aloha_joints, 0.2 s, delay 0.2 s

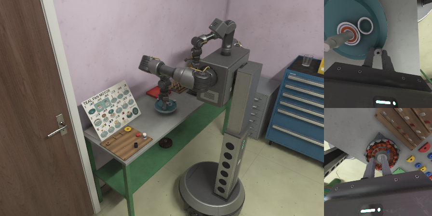R joints 107 53 -120 117 -71 2 -75, 448 -367 185, 0 1 -100, 73 -68 0, 19. L joints 94 5 -126 101 -54 -2 -126, 455 78 72, 0 0 -100, -77 64 0, 23. Torso joints 810. Base. Camera -487 1381 1121, 50 -67 -55, -80 -59 0
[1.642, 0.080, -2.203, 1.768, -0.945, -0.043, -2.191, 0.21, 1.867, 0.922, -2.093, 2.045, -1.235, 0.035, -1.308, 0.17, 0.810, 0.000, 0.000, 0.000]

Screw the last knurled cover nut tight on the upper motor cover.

[1.684, 0.049, -2.271, 1.776, -0.872, -0.019, -2.853, 0.13, 1.869, 0.922, -2.092, 2.045, -1.237, 0.038, -1.308, 0.17, 0.809, 0.000, 0.000, 0.000]
